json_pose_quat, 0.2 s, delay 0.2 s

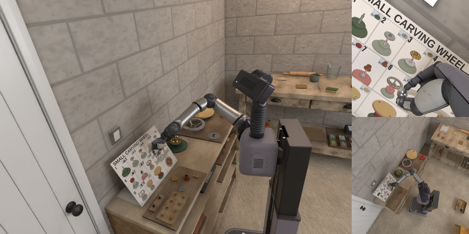R 596 -48 204, 13 25 -96, 94 -34 4, 6, tips 13 26 104, 13 53 106, 5 37 55, -9 35 49. Base. Camera 179 902 976, 24 -85 -47, -97 -22 -11
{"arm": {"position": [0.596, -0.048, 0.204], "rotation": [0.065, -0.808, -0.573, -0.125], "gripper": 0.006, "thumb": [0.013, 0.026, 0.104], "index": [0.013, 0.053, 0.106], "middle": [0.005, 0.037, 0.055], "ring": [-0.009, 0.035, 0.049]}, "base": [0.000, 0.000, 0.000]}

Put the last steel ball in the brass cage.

{"arm": {"position": [0.623, -0.107, 0.207], "rotation": [0.081, -0.873, -0.457, -0.153], "gripper": 0.000, "thumb": [0.014, 0.033, 0.103], "index": [0.014, 0.046, 0.104]}}
